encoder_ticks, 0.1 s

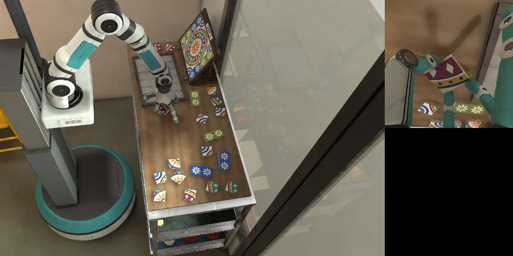R joints -5 31 123 4 23 -41, 496 46 92, 4 3 -100, 74 67 5, 54, tips 0 -34 146, 100 -32 139, 21 29 146, -21 29 147, -100 -32 139. Torso joints 745. Base. Camera 313 -1005 1539, 17 52 -83, 98 -18 9
1990,2406,3450,2092,2305,1587,54,0,-34,146,100,-32,139,21,29,146,-21,29,147,-100,-32,139,745,0,0,2048

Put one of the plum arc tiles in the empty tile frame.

1910,2437,3393,2086,2316,1785,39,0,-30,145,100,-32,139,20,27,146,-19,25,146,-100,-32,139,745,0,0,2048
